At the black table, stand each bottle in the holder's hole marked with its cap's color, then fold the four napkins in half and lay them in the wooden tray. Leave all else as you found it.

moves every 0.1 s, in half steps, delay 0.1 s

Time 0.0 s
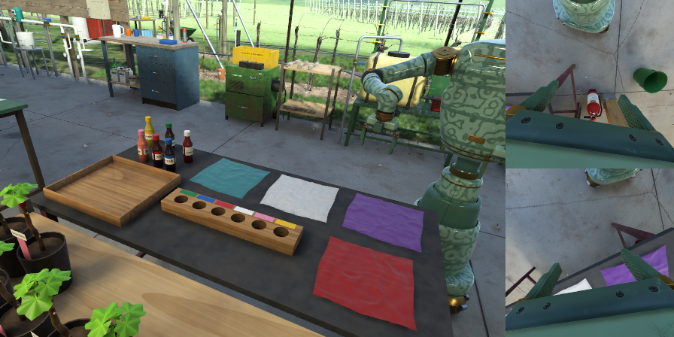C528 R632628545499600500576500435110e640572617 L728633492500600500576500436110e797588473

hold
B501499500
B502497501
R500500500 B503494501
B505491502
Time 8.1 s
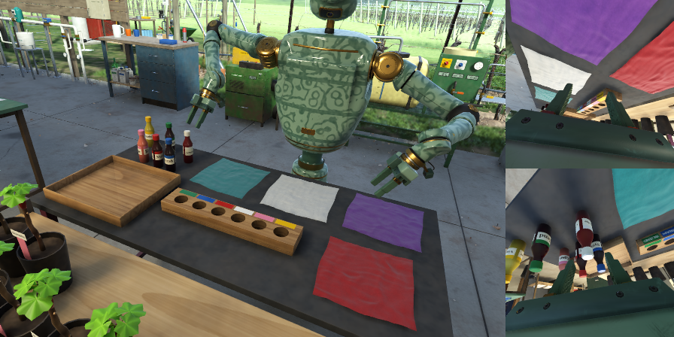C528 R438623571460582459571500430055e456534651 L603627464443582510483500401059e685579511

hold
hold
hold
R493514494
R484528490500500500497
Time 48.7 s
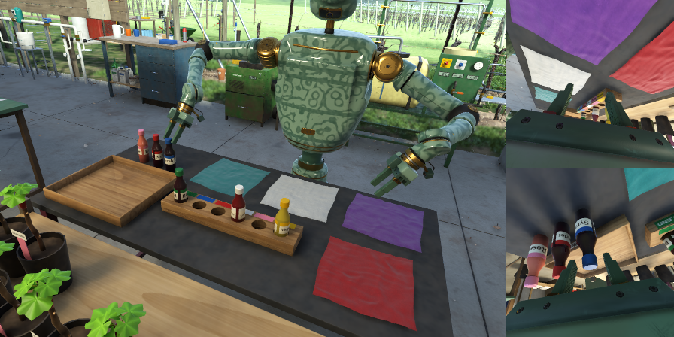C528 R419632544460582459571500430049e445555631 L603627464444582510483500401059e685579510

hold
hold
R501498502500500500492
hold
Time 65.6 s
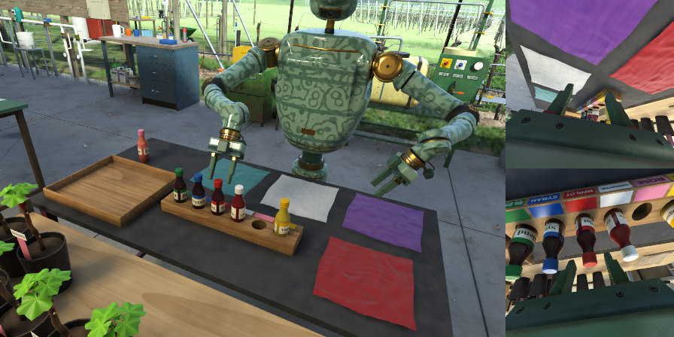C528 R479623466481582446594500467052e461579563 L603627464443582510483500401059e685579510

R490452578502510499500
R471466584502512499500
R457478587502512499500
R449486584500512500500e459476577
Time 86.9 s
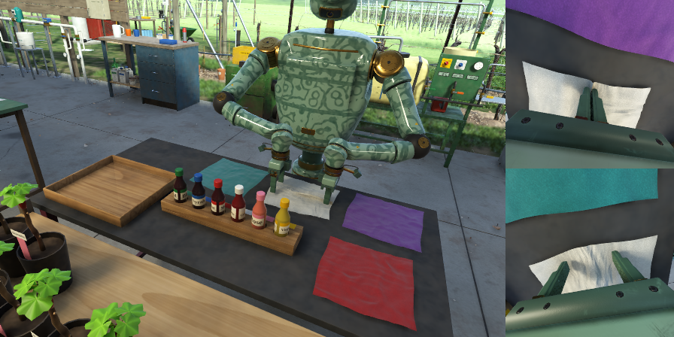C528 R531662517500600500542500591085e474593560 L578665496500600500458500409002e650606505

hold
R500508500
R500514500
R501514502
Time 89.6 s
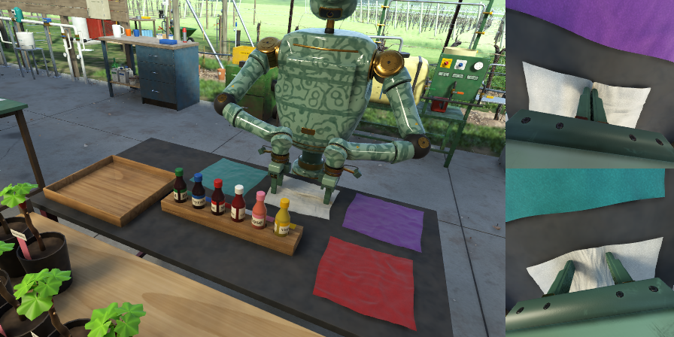C528 R531665517500600499542501591058e475594560 L578665496500600500458500409002e650606505

hold
R500500500502500499495
hold
R500502500500500500500
hold
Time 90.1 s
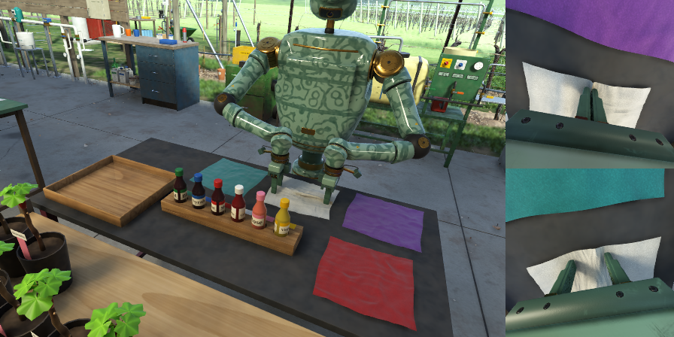C528 R531665517500600500542500591053e475594560 L578665496500600500458500409002e650606505

R501500502500500500496
hold
hold
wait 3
R500502500500500500495
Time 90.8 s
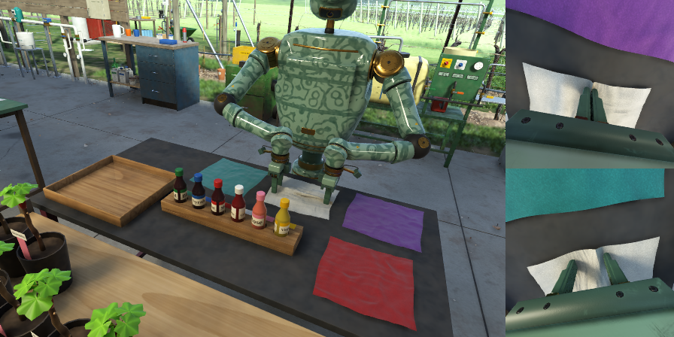C528 R531665517500600500542500591049e475594560 L578665496500600500458500409002e650606505

hold
hold
hold
R500502500500500500497
R500502500500500500497
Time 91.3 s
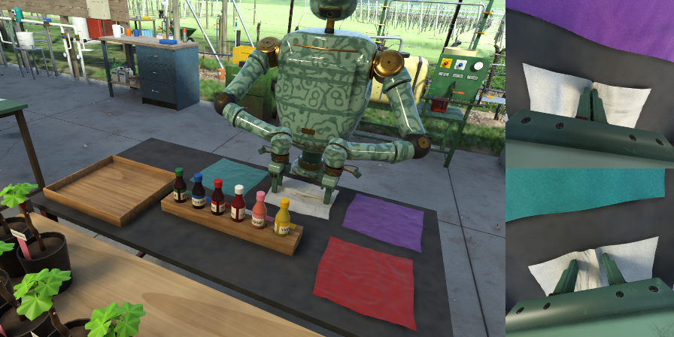C528 R531665517500600500542500591045e475594560 L578665496500600500458500409002e650606505

hold
hold
R500502500500500500494
hold
hold
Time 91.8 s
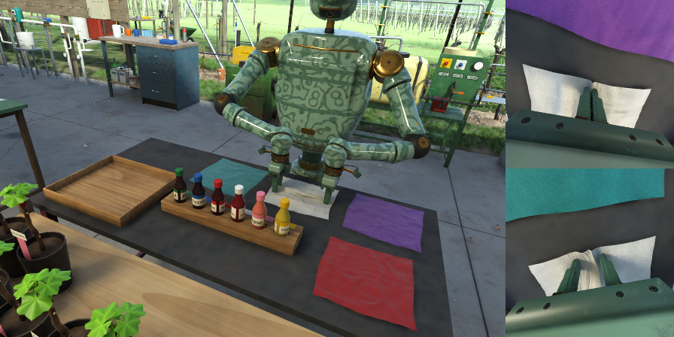C528 R531665517500600500542500591036e475594560 L578665496500600500458500409002e650606505

hold
R500502500500500500497
hold
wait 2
R500502500500500500495
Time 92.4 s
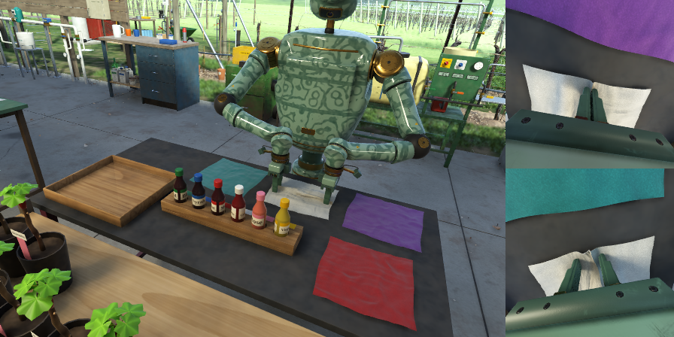C528 R531665517500600500542500591034e475594560 L578665496500600500458500409002e650606505

hold
hold
hold
R500502500500500500496
hold
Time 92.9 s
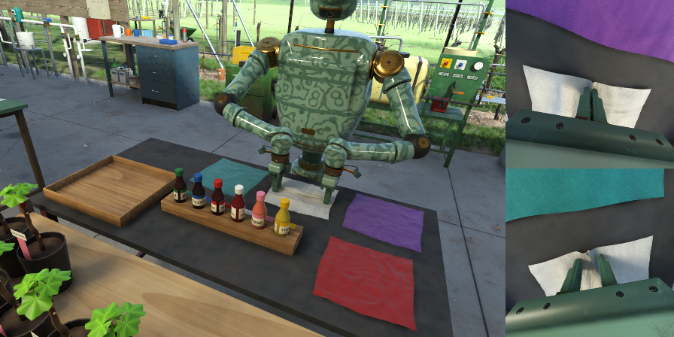C528 R531665517500600500542500591029e475594560 L578665496500600500458500409002e650606505

hold
hold
R500502500500500500495
hold
hold
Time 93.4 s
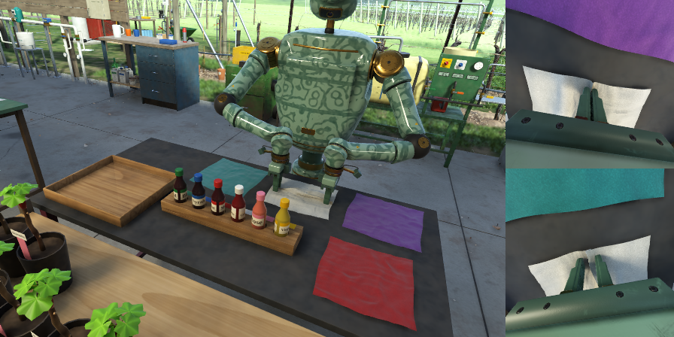C528 R531665517500600500542500591021e475594560 L578665496500600500458500409002e650606505

hold
R500502500500500500496
hold
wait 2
R499502498500500500495
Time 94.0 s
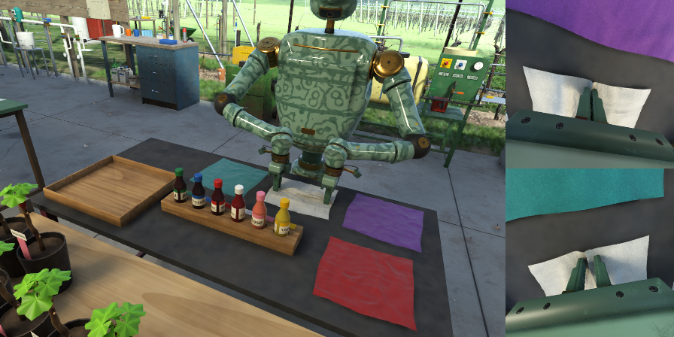C528 R531665517500600500542500591017e475594560 L578665496500600500458500409002e650606505

hold
hold
hold
R499502498500500500495
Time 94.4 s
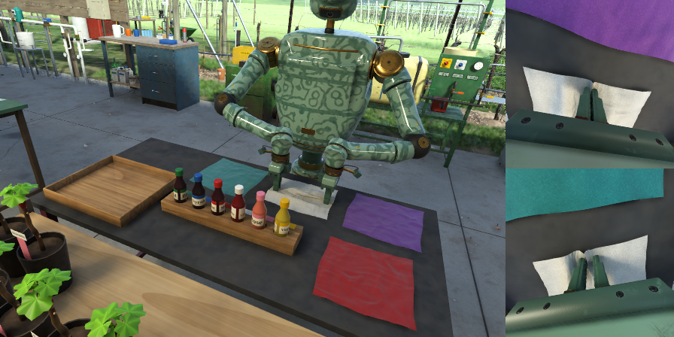C528 R531665517500600500542500591013e475594560 L578665496500600500458500409002e650606505

hold
R498502501500500500497
hold
R498502501498500501497
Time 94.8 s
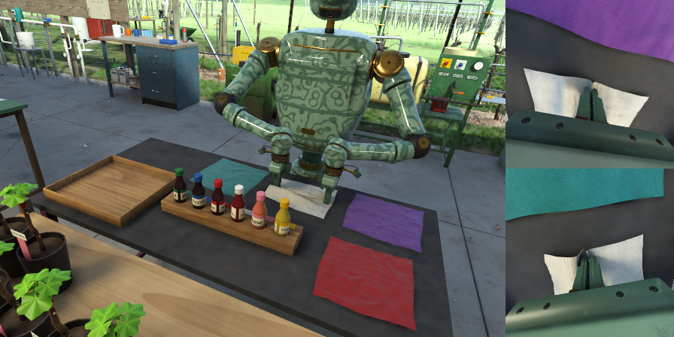C528 R531665517500600500542500591003e476594560 L578665496500600500458500409002e650606505

hold
hold
hold
R498488501 L500488500
R498472501 L500472500
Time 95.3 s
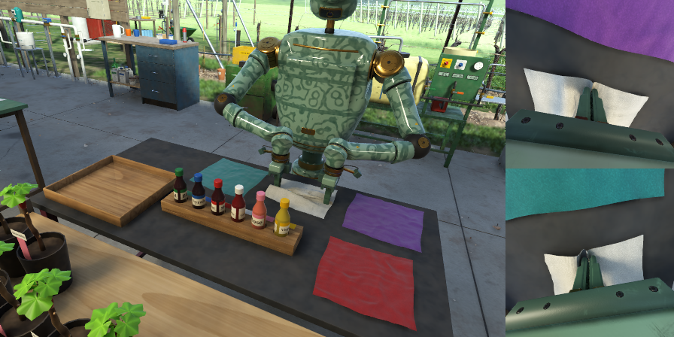C528 R531665517500600500541500591002e475594560 L578665496500600500458500409002e650606505

R498454501 L502456499
R500444500 L501444497
R500440500 L498440496
R498440501 L498442496
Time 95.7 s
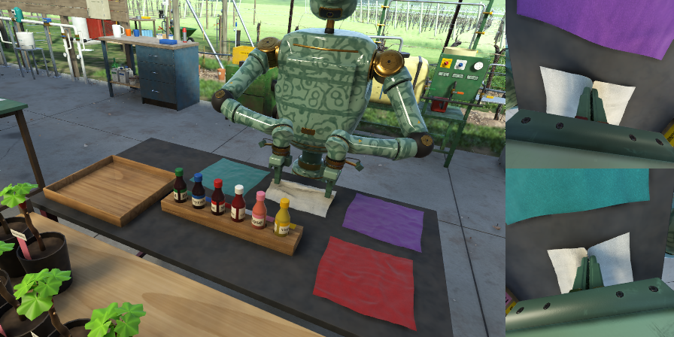C528 R531654517500600499542501591002e472588558 L578654496499600499458499409002e650601501

R497440499 L498442496
R498442496 L497440495
R497440493e493466486 L498440490
R496442491e493466486 L497442488502500499500
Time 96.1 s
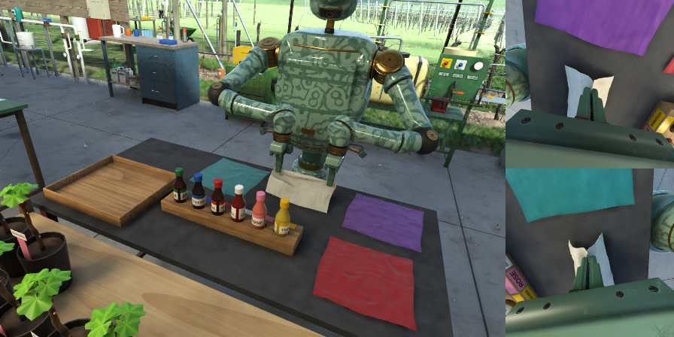C528 R531642516500600499542501591002e470582555 L577642495499600499458499409002e650596496

R495448489e493466486 L495448489
R493454490 L495454489
R494462492 L496464491
R497474495 L497474495
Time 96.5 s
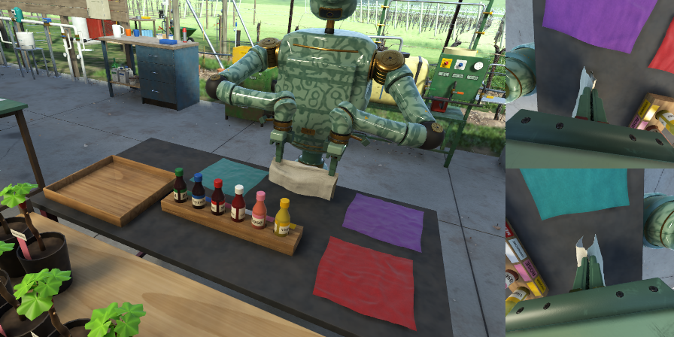C528 R530631514500600499542501591002e468574552 L576631493499600500458500409002e648589490

R499486498 L498486496
R500496500
hold
hold
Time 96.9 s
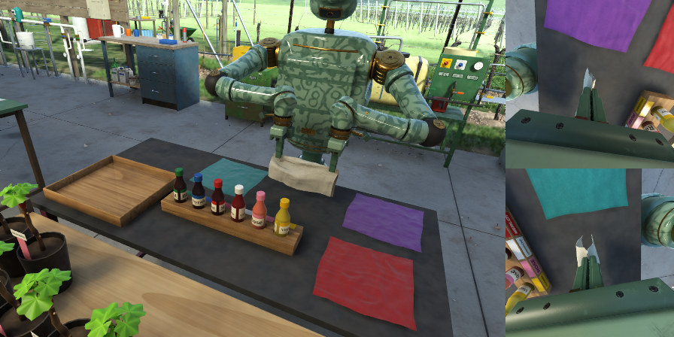C528 R529627513500600499542501591002e468572551 L576627492500600500458500409002e647586488

hold
hold
hold
hold
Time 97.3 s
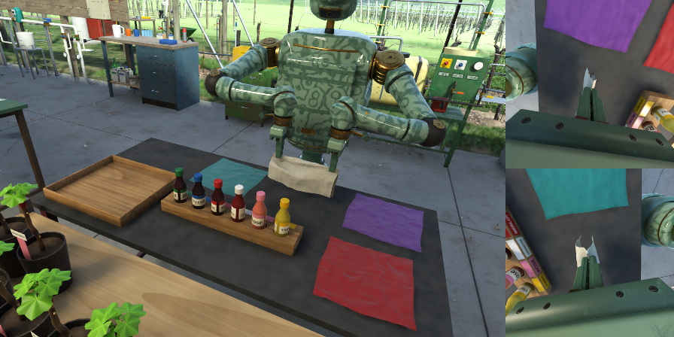C528 R529627513500600499542501591002e468572551 L576627492500600500458500409002e647586488

hold
hold
hold
hold
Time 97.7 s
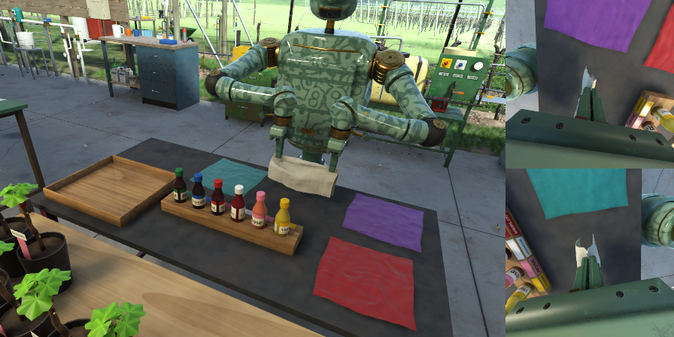C528 R529627513500600499542501591002e468572551 L576627492500600500458500409002e647586488

hold
hold
B500499500
B501494499
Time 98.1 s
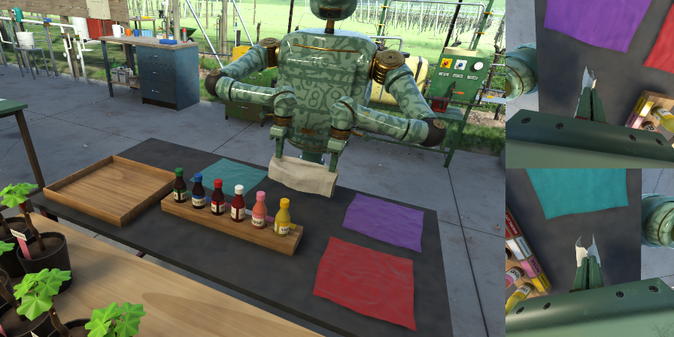C528 R529627513500600499542501591002e468572551 L576627492500600500458500409002e647586488

B503486497
B506477495
B508468494
B509460493
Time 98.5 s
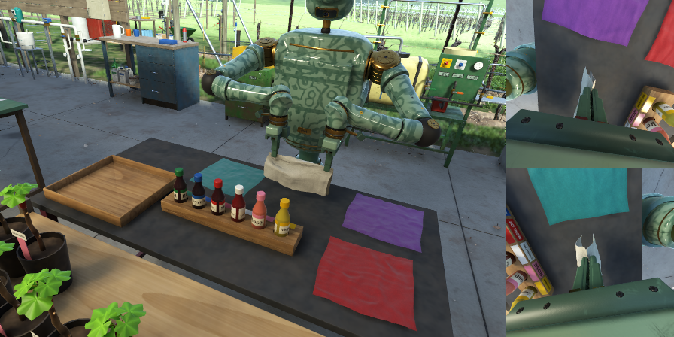C528 R523627515500600500542501591002e462572554 L570627493499600500457500410002e640586489

B510454492
B511447490
B512442489
B514438488
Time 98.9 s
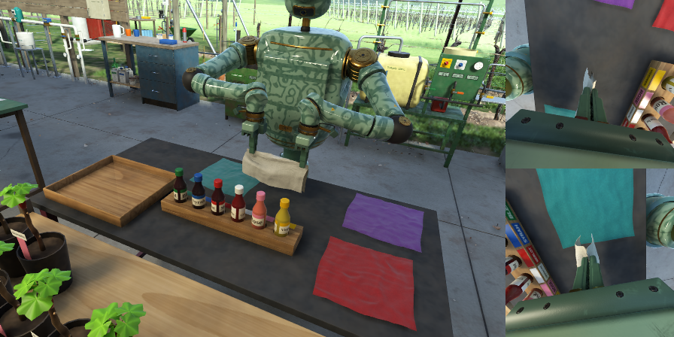C528 R501627521500600500545501590002e441572561 L547627498499600500455500411002e618586492

B514437488
B514434487
B514433487
B515434488
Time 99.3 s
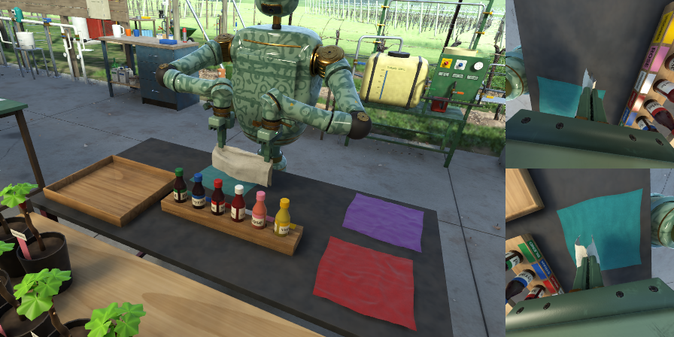C528 R470627531500600500548500588002e412572574 L515627506499600500451500413002e586586497

B514436488
B513440488
B512446490
B511451491
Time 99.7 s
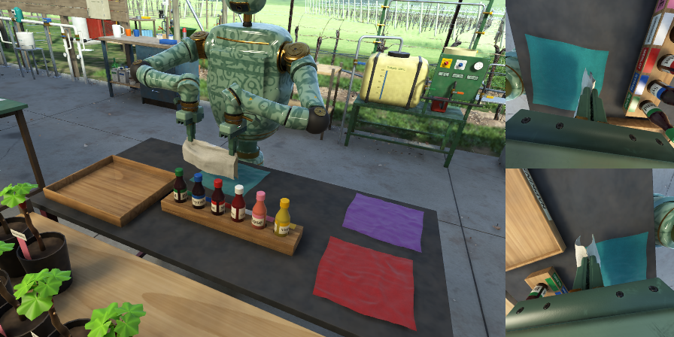C528 R439627542500600499551500586002e383572587 L483627516500600500448500415002e554586504

B510456492
B508464493
B506472494
B504480496
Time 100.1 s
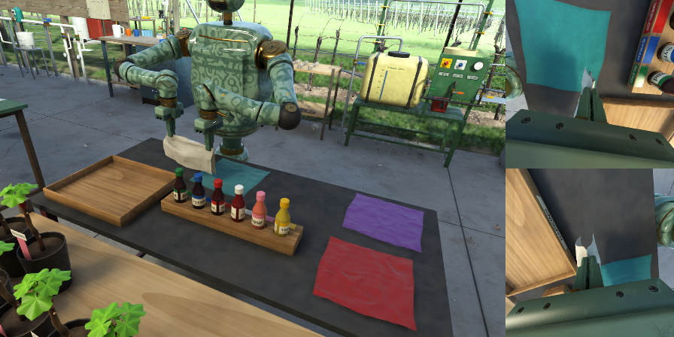C528 R417627551500600499554500584002e361572598 L460627523500600500446500416002e529586510

B503489498
hold
hold
hold
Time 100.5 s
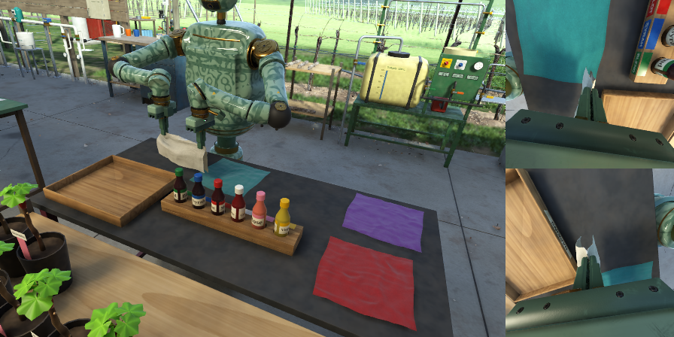C528 R413627553500600499554500584002e358572599 L456627525500600500445500416002e526586511

hold
hold
hold
hold
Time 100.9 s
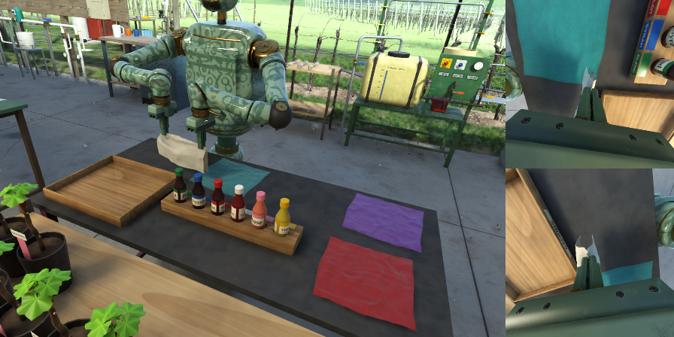C528 R413627553500600499554501584002e358572599 L456627525500600500445500416002e526586511

hold
hold
hold
hold
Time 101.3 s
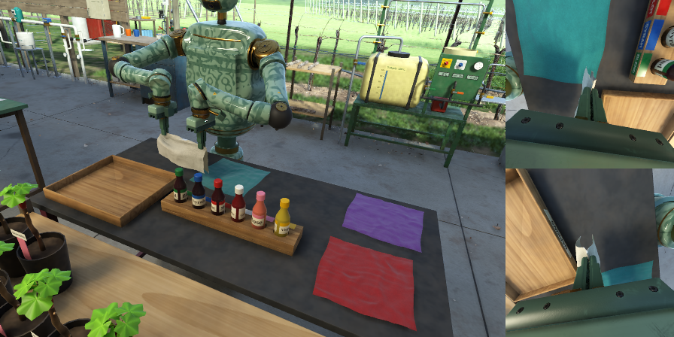C528 R413627553500600499554501584002e358572599 L456627525500600500445500416002e526586511

hold
R480492500498498501500 L482492504498498501500
R458484500495496503500 L462484505495496503500
R437478497491496504500 L442476503491496504500
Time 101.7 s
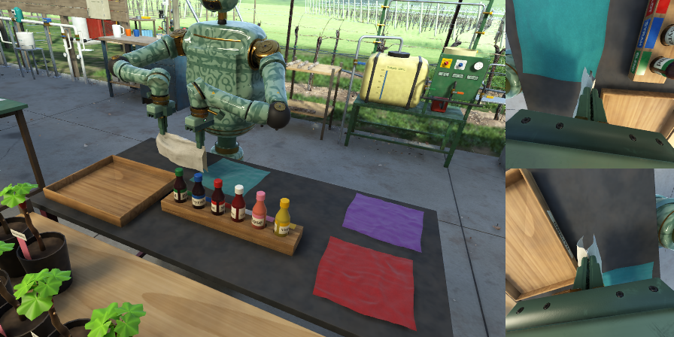C528 R409625553499600498553502585002e355571602 L452626525499600499447498415002e522585510

R423474492490496507500 L428472501490494507500
R417474484490494507500 L423474496490494507500
R417480475488492508500 L425480487488494508500e432496506
R419490465485494509500 L426486475485494509500e442506512
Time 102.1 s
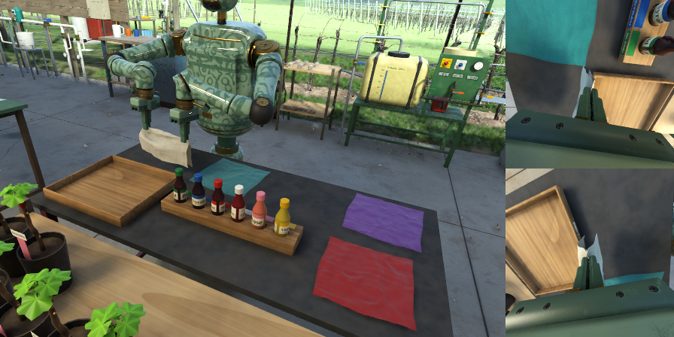C528 R391620549495599489548512587002e349568611 L436620524495599491451489414002e506583509

R422496457481496511500 L428494465481494511500e448510516
R428498450479496512500 L431498457479494512500e453514518
R432500446479496512500 L436500453478494510500e458516520
R434500440479496512500 L438500448476496511500
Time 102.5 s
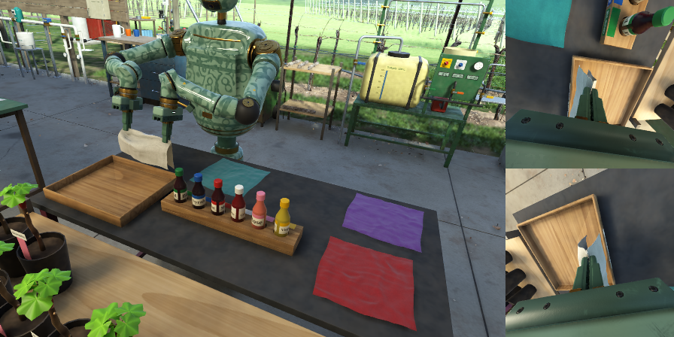C528 R377620540489597477544525586002e347570615 L422620516489597478456475414002e498584512

R439500436478496510500 L442498443477496513500
R443498432478496510500 L446500437479496512500
R449500429479496512500 L451500434478498510500
R453502425479498512500 L454502431478498510500
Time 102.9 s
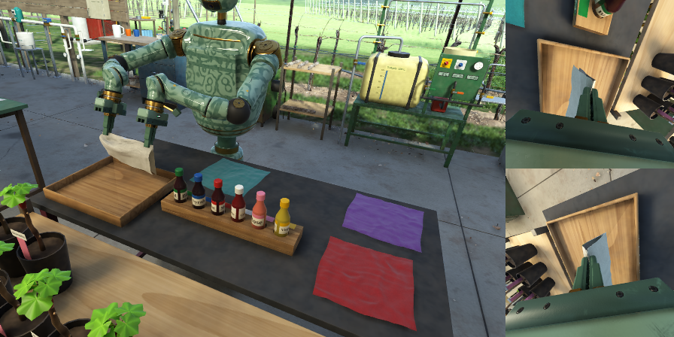C528 R363620525483591463539541582002e349573615 L409620504483591463461459417002e490586516

R460504424478498510500 L459504427479498512500
R462508425480500509500 L462508425479500512500
R465514426480500509500 L464512424478502510500
R465518426480500509500 L464518424480502509500
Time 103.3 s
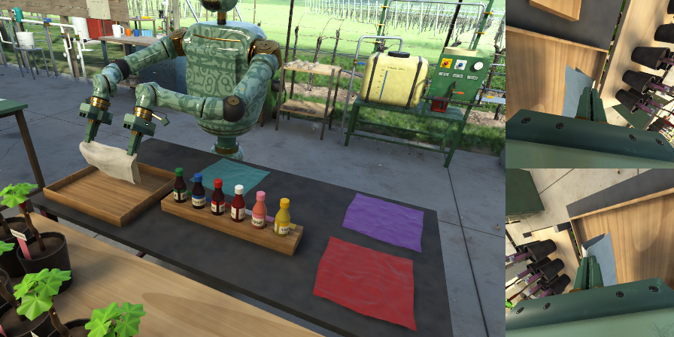C528 R353621509477584450535555576002e353576609 L400621488477583450465445424002e485585517

R466522428480500509500 L466522428482500509500
R470522432482500509500 L468522433482500509500
R474520441484500508500 L474520439484502508500
R482514453487502506500 L480518454487502506500
